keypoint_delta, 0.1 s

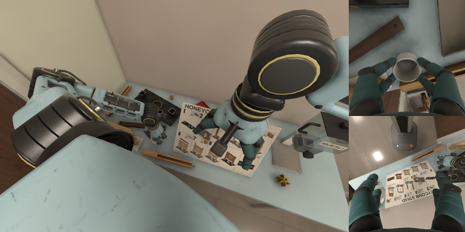R 117 308 131, 0 100 0, -76 0 65, 112, tips 19 -66 131, 19 66 131, -19 66 131, -19 -66 131. L -97 682 310, 0 100 0, 80 0 -60, 39, tips 19 27 130, 19 -28 131, -19 -28 131, -19 27 130. Base. Camera 1602, 0 84 55, 100 0 0

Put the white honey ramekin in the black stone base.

R500500500500500500500500500 L506457527487499507512499491t499485496i500525492m500524492r500477493
